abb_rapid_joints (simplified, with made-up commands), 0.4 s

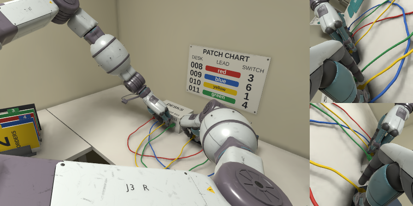R joints 83 17 -83 70 99 -43 -76, 796 160 56, 39 19 -90, -28 96 8, 9, tips 21 37 153, 23 79 155, 9 55 93. L joints -52 136 20 93 53 17 11, 745 329 57, 42 4 -90, -28 96 -9, 9, tips 21 -37 153, 23 -79 155, 9 -55 92. Torso joints 530. Base. Camera 246 -437 611, 45 78 -44, 87 -50 1
T_ROB_R: MoveAbsJ [83.0,16.8,-82.6,69.7,99.3,-42.5,-76.0], v10, fine, tool0;
T_ROB_R: g_MoveTo 9.3;
T_ROB_R: Set_thumb [20.9,37.1,153.1];
T_ROB_R: Set_index [23.2,79.0,155.4];
T_ROB_R: Set_middle [9.0,54.7,92.9];
T_ROB_L: MoveAbsJ [-51.8,135.9,19.6,93.3,53.1,16.6,10.9], v10, fine, tool0;
T_ROB_L: g_MoveTo 9.3;
T_ROB_L: Set_thumb [21.3,-37.1,153.0];
T_ROB_L: Set_index [23.2,-79.1,154.8];
T_ROB_L: Set_middle [8.6,-54.7,92.4];
Set_torso [529.9];
Set_base [0.0,0.0,0.0];

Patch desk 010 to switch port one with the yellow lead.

T_ROB_R: MoveAbsJ [84.0,17.5,-83.4,71.0,99.7,-42.3,-75.0], v30, fine, tool0;
T_ROB_R: g_MoveTo 8.8;
T_ROB_R: Set_thumb [20.6,37.1,153.1];
T_ROB_R: Set_index [23.1,78.9,155.2];
T_ROB_R: Set_middle [8.9,54.7,93.1];
T_ROB_L: MoveAbsJ [-50.2,135.9,18.7,94.3,52.9,16.5,11.5], v30, fine, tool0;
T_ROB_L: g_MoveTo 8.6;
T_ROB_L: Set_thumb [21.2,-38.1,153.0];
T_ROB_L: Set_index [22.5,-79.7,154.5];
T_ROB_L: Set_middle [8.4,-54.9,92.2];
Set_base [0.2,0.1,0.0];
